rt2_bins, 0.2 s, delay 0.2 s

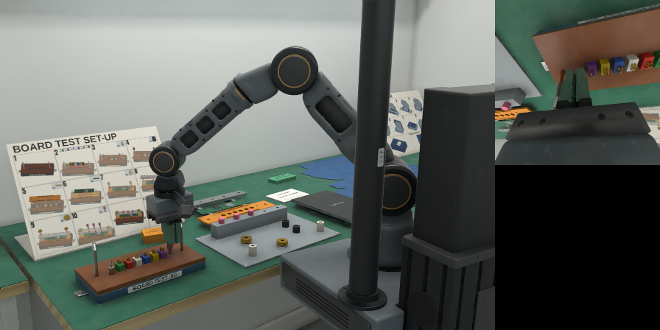R 340 390 875, 0 0 -100, -16 99 0, 3. Base. Camera -693 756 1322, 85 -47 -25, -48 -88 -1

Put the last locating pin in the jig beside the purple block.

0 127 128 126 130 129 130 255 128 128 128
